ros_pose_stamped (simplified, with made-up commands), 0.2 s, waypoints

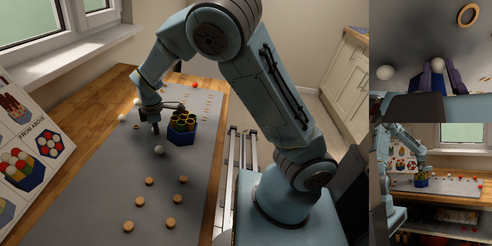R 489 -100 34, -12 -8 -99, 50 -87 1, 27. Base. Camera 291 450 495, 15 -80 -59, -97 -24 8
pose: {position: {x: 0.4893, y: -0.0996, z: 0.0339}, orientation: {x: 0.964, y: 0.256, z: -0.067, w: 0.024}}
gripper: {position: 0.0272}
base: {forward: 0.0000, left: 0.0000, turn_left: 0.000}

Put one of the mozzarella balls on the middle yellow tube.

pose: {position: {x: 0.4893, y: -0.0996, z: 0.0359}, orientation: {x: 0.964, y: 0.256, z: -0.074, w: 0.026}}
gripper: {position: 0.0253}
base: {forward: 0.0000, left: -0.0005, turn_left: 0.000}
